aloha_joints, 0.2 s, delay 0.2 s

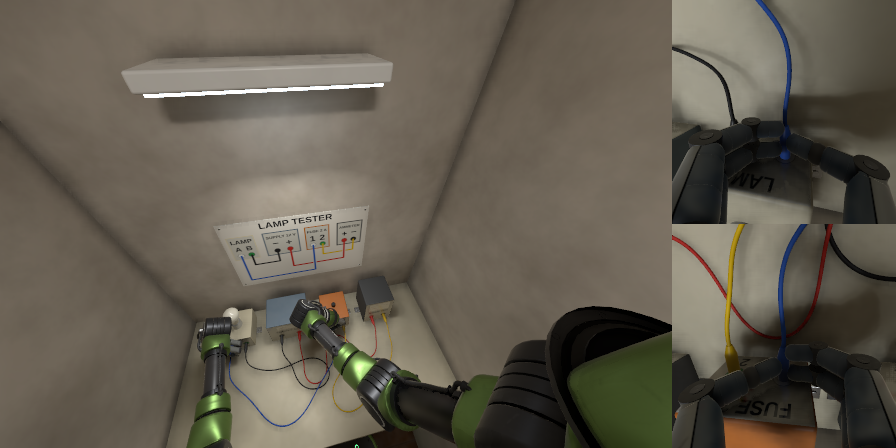R joints -31 15 61 -41 -99 -61, 484 -80 894, 3 -11 -99, -6 99 -11, 3, tips 0 -11 126, 12 10 130, -12 9 130. L joints 9 4 80 -28 -75 -98, 486 307 895, 3 -20 -98, 10 98 -19, 2, tips 0 10 126, 12 -8 130, -12 -8 130. Torso joints 831. Base. Camera 107 -16 1843, 72 -16 -68, -22 -98 0
[0.151, 0.067, 1.394, -0.497, -1.318, -1.710, 0.01, 0.000, 0.010, 0.126, 0.012, -0.008, 0.130, -0.012, -0.008, 0.130, -0.533, 0.267, 1.072, -0.717, -1.720, -1.062, 0.02, 0.000, -0.011, 0.126, 0.012, 0.010, 0.130, -0.012, 0.009, 0.130, 0.831, 0.000, 0.000, 0.000]

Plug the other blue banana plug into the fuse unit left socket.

[0.153, 0.056, 1.413, -0.494, -1.325, -1.717, 0.21, 0.000, 0.023, 0.130, 0.012, -0.020, 0.130, -0.012, -0.020, 0.130, -0.538, 0.254, 1.095, -0.716, -1.730, -1.064, 0.21, 0.000, -0.023, 0.130, 0.012, 0.021, 0.130, -0.012, 0.021, 0.130, 0.831, 0.001, 0.000, 0.000]
